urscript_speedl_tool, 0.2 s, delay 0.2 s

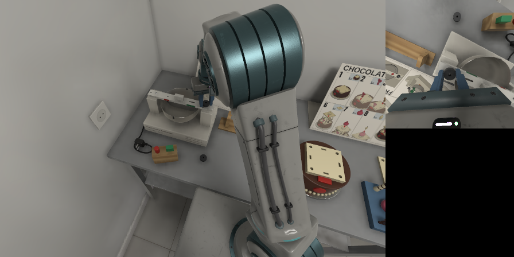R 53 541 493, 0 100 0, -98 0 -22, 29. Base. Camera 719, 0 83 56, 100 0 0

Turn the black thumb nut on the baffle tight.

speedl(in_tool([-0.005, -0.001, 0.000, 0.00, 0.00, 0.00]), a=5)
rq_move(165)
set_base([0.000, 0.000, 0.00])
